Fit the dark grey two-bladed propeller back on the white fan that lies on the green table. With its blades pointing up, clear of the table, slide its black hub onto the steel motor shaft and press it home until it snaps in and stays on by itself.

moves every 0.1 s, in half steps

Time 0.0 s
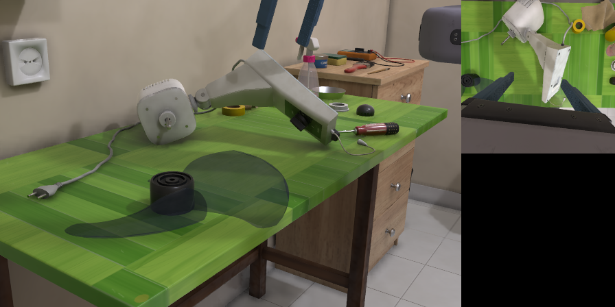C518 R526530517477596516569504572128e597411490

R500500500500500500464
R496502492498502499500
R490506483496504499500
R480512470493510500500
R469518454490514497500
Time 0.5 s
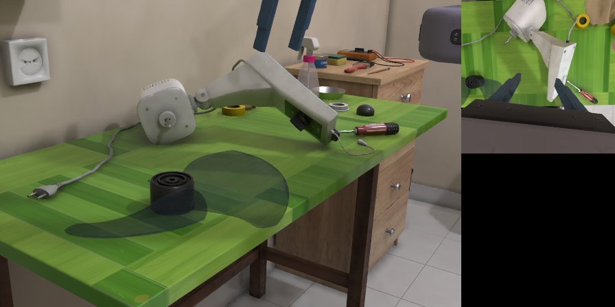C518 R523532512479597514573506568092e594412490

R460524437485518496500
R452528424482524497500
R448532419480526497500
R450534417478528496500
R450532420478528496500
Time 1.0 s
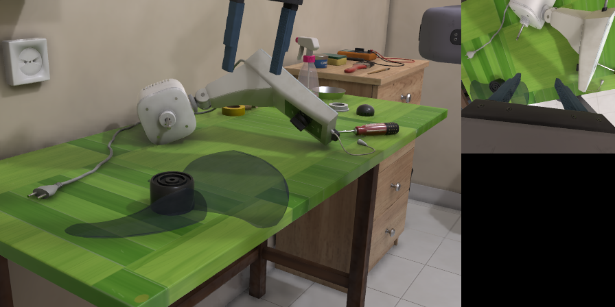C518 R510540492485599501587513547092e579418487

R450532423477528498500
R452532427477528498500
R457530430477528498500
R459528434477528498500
R461530438477528498500
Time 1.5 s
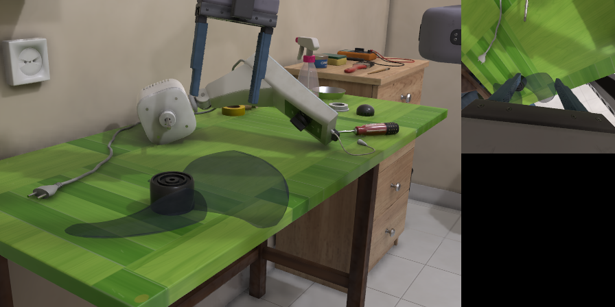C518 R497549472486598484597517519092e566428484

R463530442477528498500
R465528446477530498500
R469526452478528496500
R472526454478528496500
R474526458477528498500
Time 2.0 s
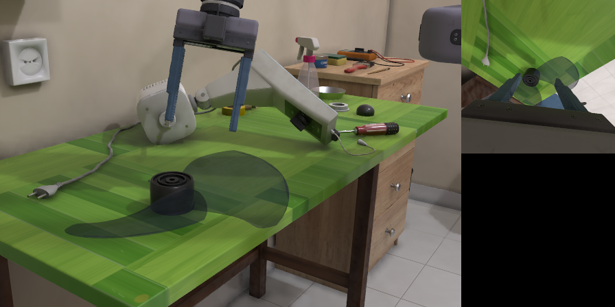C518 R489556460484594470599514492092e557437482

R476524462477528498500
R478522466477528498500
R482522471478528496500
R487522478480524497500
R489518484484520498500
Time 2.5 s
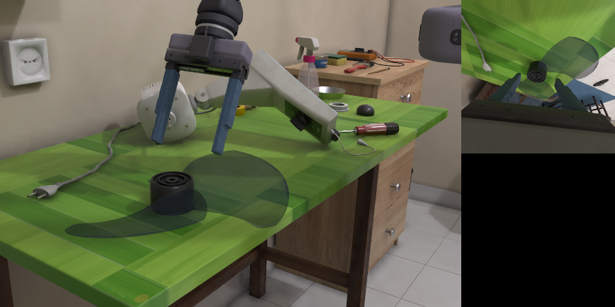C518 R484563450477586455593506463092e552445483

R493512490488516499500
R495506494493510500500
R498502496496504499500
hold
R500500500
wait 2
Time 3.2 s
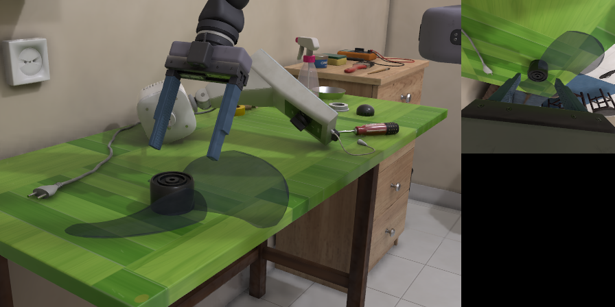C518 R483564449475584453590503457092e551447483

R496516492
R492532481
R488542476
R486542475
R488538479
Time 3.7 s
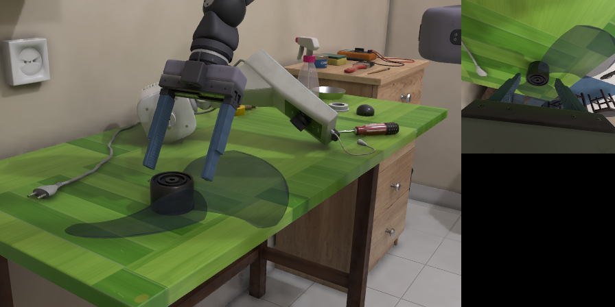C518 R480572445475584453590503457092e547454481

R490530483
R494522488
R494514491
R498508496
hold
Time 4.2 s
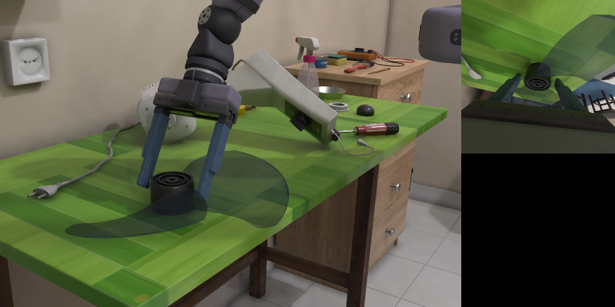C518 R479578441475584453590503457092e546459479

R500500500
R500500500500500500460
R500500500500500500460
R500500500500500500460
R500500500500500500490
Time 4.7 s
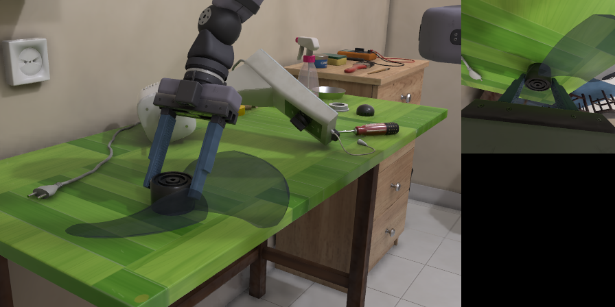C518 R479578442475584453590503457068e545459479

R500500500500500500490
R500500500500500500490
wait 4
R504482505500498500500
R509466512500492500500
R520460527500482500500
R530466543498472499500
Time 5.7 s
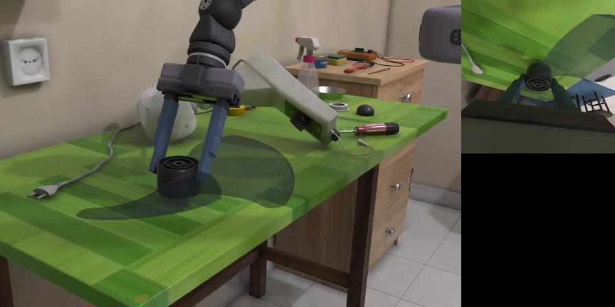C518 R482571446479584451594504466068e547455481

R538484553498468499500
R541506556498466499500
R533526542500474500500
R521534528500482500500
R514530515500490500500
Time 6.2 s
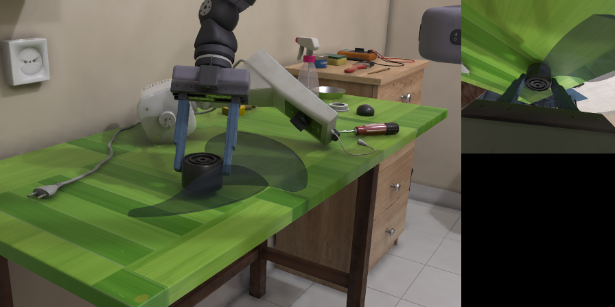C518 R490575457492584447599503490068e546457490

R506522509
hold
R500502500
hold
hold
R500500500500500500520
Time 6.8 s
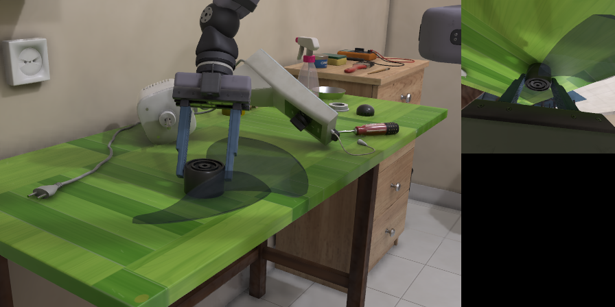C518 R491578458492584447599503490068e545460491

hold
hold
hold
hold
R500500500504500498500
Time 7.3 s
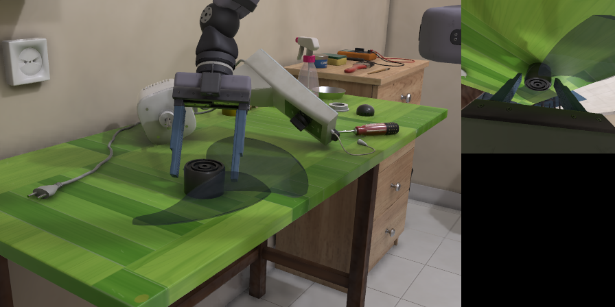C518 R491578458492584447599503490088e545460491

R500498500510498497500
R500496500517496498500
R502496504523494500500
R504492505530492500500
R501486506534492498500
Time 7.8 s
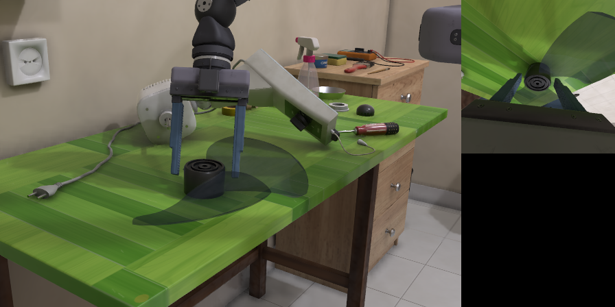C518 R491576458495592462600503495088e547455485

R500486503537490498500
R502488501537490500500
R503492500539490502500
R501494498539492502500
R500498497539492502500
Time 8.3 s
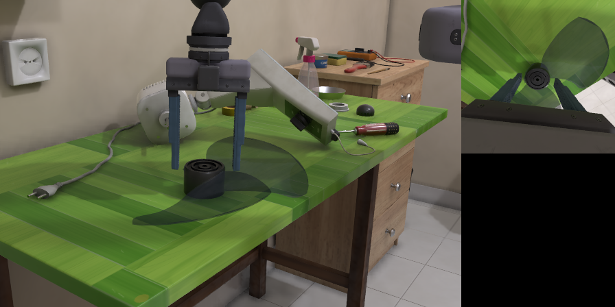C518 R491573458497600495600503505088e549452472

R498500499539490502500
R500500500538490503500
R501500498536492505500
R501500498538492506500
R500500497538490506500
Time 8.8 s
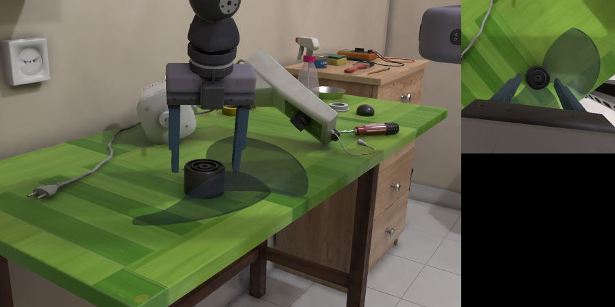C518 R491573458493595530599503514088e551457458

R500502497536490505500
R501502498534492505500
R501502498528494506500
R501500498521494506500
R501502498515496504500
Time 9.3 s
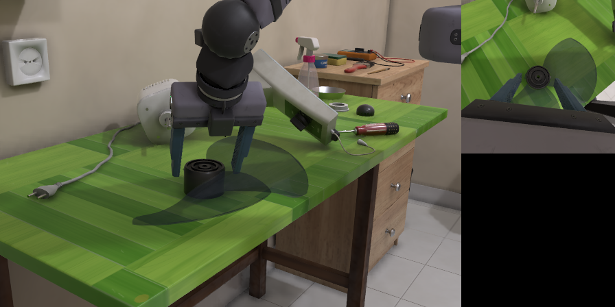C518 R492574457487584553598502521088e553467448

R500500500509498502500
R500502500504498501500
R500500500
hold
hold
